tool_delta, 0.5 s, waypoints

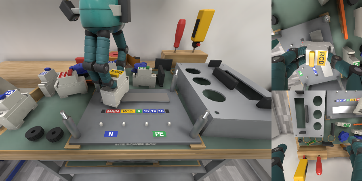R 184 -64 303, 0 100 0, -100 0 0, 126, tips 0 -75 146, 12 74 147, -12 74 147. L -49 113 208, 0 100 0, 34 0 94, 38, tips 0 27 145, 12 -27 146, -12 -27 146. Base. Head 0 37. Camera 215, 0 60 80, 100 0 0

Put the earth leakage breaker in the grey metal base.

R500500500 L475516499499500461485t500470487i500525492m500525491 B500500500 E500499
